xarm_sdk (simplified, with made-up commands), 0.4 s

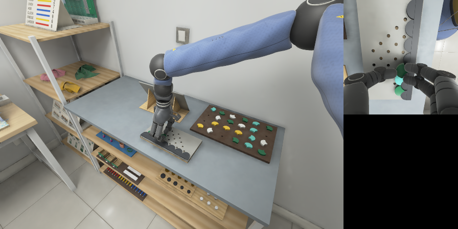R 697 124 47, -5 3 -100, -89 45 5, 14, tips 0 -20 159, 15 17 160, -15 16 160. Camera 143 9 629, 78 10 -62, 13 -99 0
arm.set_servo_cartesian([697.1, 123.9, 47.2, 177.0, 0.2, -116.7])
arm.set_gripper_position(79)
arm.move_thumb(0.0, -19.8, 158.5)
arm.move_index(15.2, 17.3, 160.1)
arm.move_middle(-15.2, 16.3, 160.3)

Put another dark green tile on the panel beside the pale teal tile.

arm.set_servo_cartesian([697.1, 122.0, 43.9, 177.4, 0.5, -115.7])
arm.set_gripper_position(0)
arm.move_thumb(0.0, -15.0, 156.2)
arm.move_index(15.2, 13.5, 158.1)
arm.move_middle(-15.2, 12.6, 158.8)
